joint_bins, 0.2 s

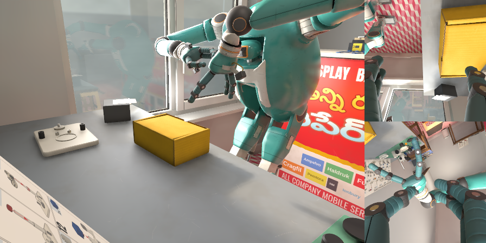R joints 68 60 -59 124 -64 12 67, 403 58 264, 9 99 -14, -92 14 37, 29, tips 0 -24 146, 12 22 146, -12 23 147. L joints 101 76 -87 108 -66 57 43, 476 165 171, -1 -42 -91, 100 -3 1, 126, tips 0 75 146, 12 -74 147, -12 -74 147. Torso joints 438. Base. Camera 983 739 344, -54 -78 -32, -82 57 0

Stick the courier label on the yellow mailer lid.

111 126 138 131 141 82 130 60 128 128 128 128 128 128 128 128 128 129 129 129 129 128 129 128 255 128 128 128 128 128 128 128 128 128 127 128 128 128
